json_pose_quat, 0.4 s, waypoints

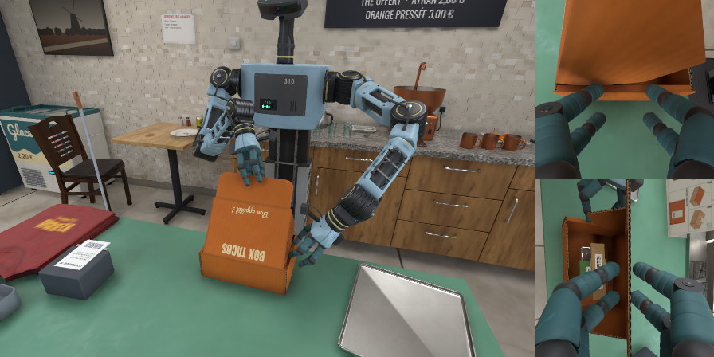R 465 25 1044, 52 38 -76, 82 1 57, 13, tips 18 -13 131, 19 16 131, -19 13 132, -19 -14 131. L 510 172 868, 1 -59 -81, -100 0 -1, 43, tips 18 30 131, 19 -30 131, -19 -30 131, -19 30 131. Base. Camera 1120 253 1364, -88 -25 -41, -29 96 2
{"right": {"position": [0.465, 0.025, 1.044], "rotation": [0.075, 0.618, 0.707, 0.335], "gripper": 0.013, "thumb": [0.018, -0.013, 0.131], "index": [0.019, 0.016, 0.131], "middle": [-0.019, 0.013, 0.132], "ring": [-0.019, -0.014, 0.131]}, "left": {"position": [0.510, 0.172, 0.868], "rotation": [0.217, 0.673, -0.671, 0.223], "gripper": 0.043, "thumb": [0.018, 0.030, 0.131], "index": [0.019, -0.030, 0.131], "middle": [-0.019, -0.030, 0.131], "ring": [-0.019, 0.030, 0.131]}, "base": [0.000, 0.000, 0.000]}

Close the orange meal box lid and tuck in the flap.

{"right": {"position": [0.467, 0.025, 1.043], "rotation": [0.074, 0.618, 0.707, 0.334], "gripper": 0.000, "thumb": [0.018, -0.005, 0.131], "index": [0.019, 0.008, 0.131], "middle": [-0.019, 0.012, 0.132], "ring": [-0.019, -0.006, 0.131]}, "left": {"position": [0.510, 0.171, 0.859], "rotation": [0.213, 0.676, -0.672, 0.215], "gripper": 0.047, "thumb": [0.019, 0.030, 0.132], "index": [0.019, -0.034, 0.133]}}
